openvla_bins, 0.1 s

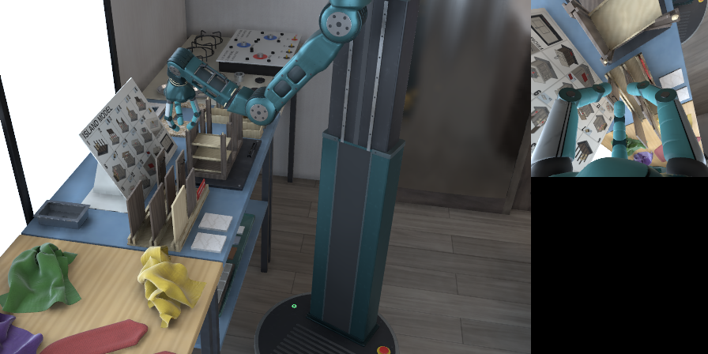R -260 -165 1894, 0 85 53, 32 51 -80, 27, tips 0 -23 152, 19 11 152, -19 11 153. Base. Camera 1120, 1 -84 -54

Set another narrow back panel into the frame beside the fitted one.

131 141 115 129 128 129 47 128 128 128 128 128 128 128 128 128 128 128 128
